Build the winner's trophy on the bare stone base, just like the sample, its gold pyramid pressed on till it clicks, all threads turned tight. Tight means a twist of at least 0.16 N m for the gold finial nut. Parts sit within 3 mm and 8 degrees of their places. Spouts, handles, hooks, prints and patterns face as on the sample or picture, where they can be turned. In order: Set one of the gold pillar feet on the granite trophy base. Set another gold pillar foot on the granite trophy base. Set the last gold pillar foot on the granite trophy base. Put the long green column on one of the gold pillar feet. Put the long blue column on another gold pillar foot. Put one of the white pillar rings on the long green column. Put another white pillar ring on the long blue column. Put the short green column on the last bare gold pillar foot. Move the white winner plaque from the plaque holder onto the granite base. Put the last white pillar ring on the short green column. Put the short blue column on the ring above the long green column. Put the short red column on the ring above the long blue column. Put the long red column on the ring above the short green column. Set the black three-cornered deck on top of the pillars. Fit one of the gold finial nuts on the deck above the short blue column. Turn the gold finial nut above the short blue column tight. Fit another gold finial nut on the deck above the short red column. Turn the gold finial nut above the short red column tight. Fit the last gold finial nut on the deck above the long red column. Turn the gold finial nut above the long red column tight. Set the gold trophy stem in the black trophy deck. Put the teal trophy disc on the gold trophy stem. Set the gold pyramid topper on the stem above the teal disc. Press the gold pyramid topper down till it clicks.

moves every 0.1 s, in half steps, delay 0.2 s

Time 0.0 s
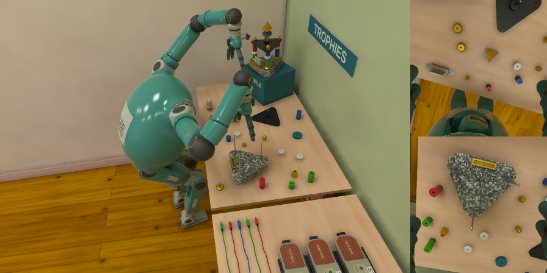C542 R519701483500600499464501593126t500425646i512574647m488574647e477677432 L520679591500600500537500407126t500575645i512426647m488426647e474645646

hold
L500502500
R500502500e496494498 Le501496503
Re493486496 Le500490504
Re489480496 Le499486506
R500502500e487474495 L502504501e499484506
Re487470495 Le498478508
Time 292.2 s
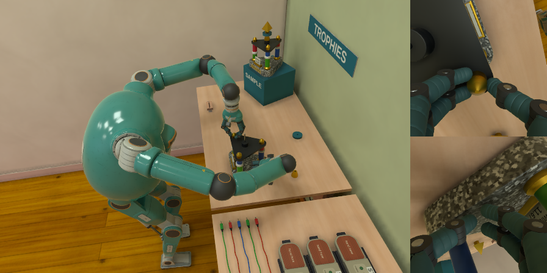C542 R530753473460570559409463482003t500490645i512510647m488510647e493691400 L508721499501600501415500552014t500516645i512485646m488485647e484668569

L500500500500564500500t500486494i500511495m500512495
L500500500500524500500t500485494
R500500500500500500500 L500500500500484500500i500511496
hold
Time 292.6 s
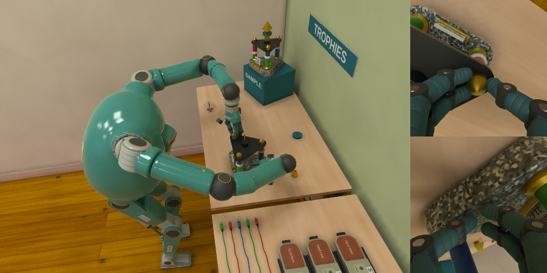C542 R530752473460570559409463482003t500490645i512510647m488510647e493691400 L508721499500600501448500586013t500516645i512485646m488486646e484669569

hold
hold
Rt500494502
R502506501 L503500499500498500500t500493497i500506498m500506498
R502510501t500495501 L502500501500494500500t500501500i500501500m500501500
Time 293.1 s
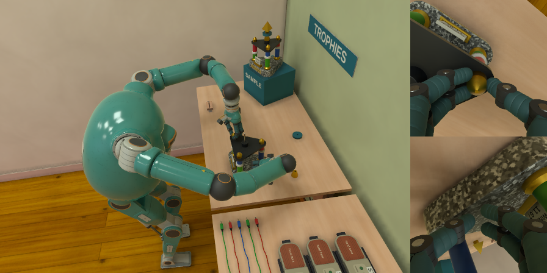C542 R530752473460570559409464481006t500487646i512510647m488510647e493691400 L508721499500600501441500581014t500516645i512485646m488485647e484669569

R500512500t500495501 L500500500500486500500t500501500i500498500m500498500
R501512498t500495501 L500500500500474500500t500502500i500497500m500497500
L500502500500452500500t500503500i500496500m500496500
L501502498500424500500t500505500i500495500m500495500
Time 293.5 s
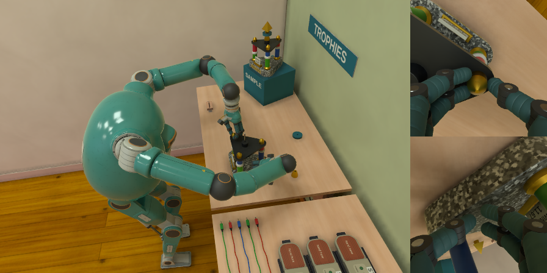C542 R531752473460570559409464481004t500489645i512510647m488510647e493692400 L508721499500600501432500574018t500518646i512484646m488483647e484669569

L501500498500408500500t500503500i500495500
L501500498500404500500t500502500i500497500
L503500499500402500500i500499500
Rt500494503 L503500499500402500500
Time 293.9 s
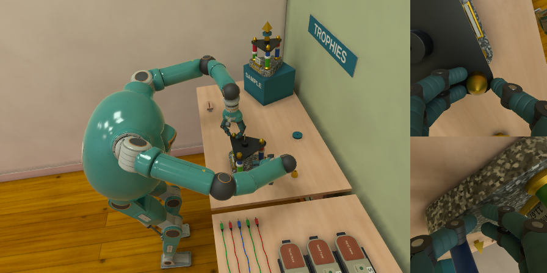C542 R531753473460570559409464481004t500489645i512510647m488510647e493692400 L508721499500600501402500518027t500522646i512478646m488478647e484669569

L501500498500402500500
L501500498500402500500e500490500
L503500499501402498500
L503500499501402498500
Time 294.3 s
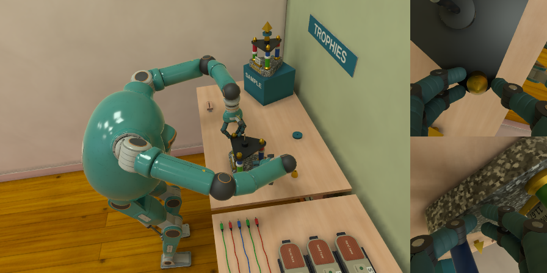C542 R531752473460570559409464481003t500490645i512510647m488510647e493692400 L508721498500600500415500447027t500523646i512478646m488478647e484668569

L503500499500402500500
Rt500493503 L503500499500402500500
L502500501500424500500
L500500500500464500500
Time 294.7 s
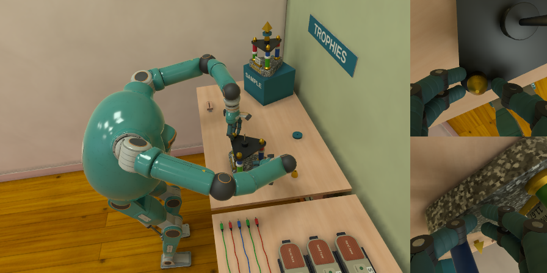C542 R531752473460570559409464481003t500490645i512510647m488510647e493692400 L509721498500600501473500404027t500523646i512478646m488478647e484667569

L500502500500490500500
hold
hold
L503500499500504500500t500495500i500504501m500506500
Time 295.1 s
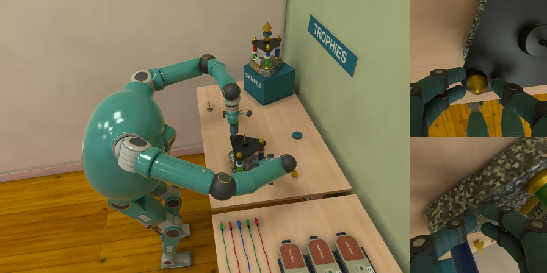C542 R531752473460570559409464481003t500490645i512510647m488510647e493692400 L509721498500600500490500401027t500523646i512478646m488478647e484667569

Rt500492503 Li500504501
L502500501500504500500t500495500i500505500m500506500
L502500501500506500500t500495500i500506500m500506500
L502500501500508500500t500499500i500506500m500502500
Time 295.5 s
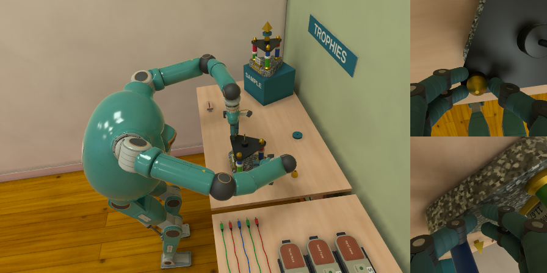C542 R531752473460570559409464481003t500490645i512510647m488510647e493692400 L509721498500600500487500401019t500519646i512482647m488483647e484667569

L500500500500512500500i500506499m500501499
L500500500500528500500t500493497i500505498m500507497
L500502500500546500500t500480491i500513494m500516494
L500500500500554500500t500473487i500518491m500520491
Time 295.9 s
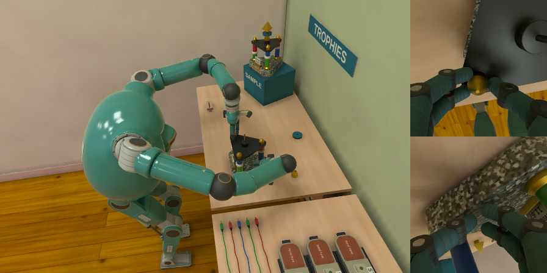C542 R531752473460570559409464481003t500490645i512510647m488510647e493692400 L509721499500600500475500403016t500518646i512486647m488484647e484667569

L500500500500554500500t500472485i500520490m500522490
L500500500500554500500t500470483i500522489m500524489
L500500500500554500500t500468481i500524488m500526487
L500500500499542502500
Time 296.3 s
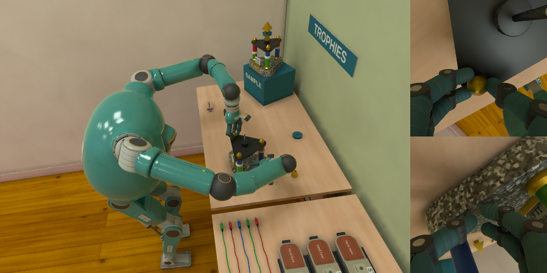C542 R531752473460570559409464481003t500490645i512510647m488510647e493692400 L509721498500600500439501421012t500516645i512487646m488486647e484668569

L500500500499528502500t500469482
L500500500500520500500m500527487
Rt500491503 L500498500500520500500
R500500500500500500500t500491502 L500500500500494500500
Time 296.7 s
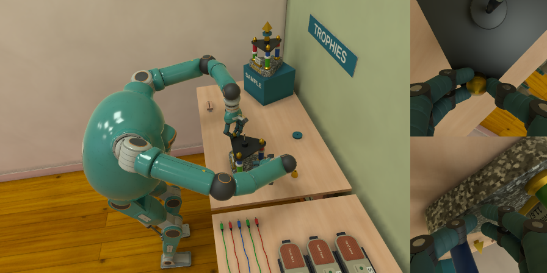C542 R531752473460570559409464481003t500490645i512510647m488510647e493692400 L509721498500600500422500437012t500515645i512487646m488485647e484668569

hold
Rt500492502
Rt500494502
Rt500495502
